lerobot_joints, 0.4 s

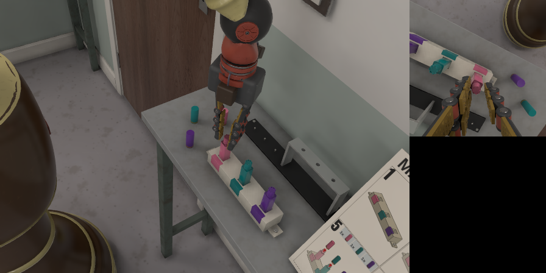R joints 37 20 32 91 0 38 117, 484 -343 110, 0 0 -100, -43 90 0, 23. Torso joints 261. Base. Camera 92 -730 729, 43 50 -76, 81 -59 7
{"j1.pos": 37.2, "j2.pos": 19.7, "j3.pos": 31.6, "j4.pos": 90.7, "j5.pos": 0.2, "j6.pos": 37.6, "j7.pos": 117.3, "grip.pos": 17, "t1.pos": 260.8, "forward.pos": 0.0, "left.pos": 0.0, "turn_left.pos": 0.0}

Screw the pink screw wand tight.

{"j1.pos": 37.3, "j2.pos": 19.6, "j3.pos": 31.7, "j4.pos": 90.5, "j5.pos": 0.3, "j6.pos": 37.9, "j7.pos": 65.5, "grip.pos": 17, "t1.pos": 260.8, "forward.pos": 0.2, "left.pos": -0.2, "turn_left.pos": 0.0}
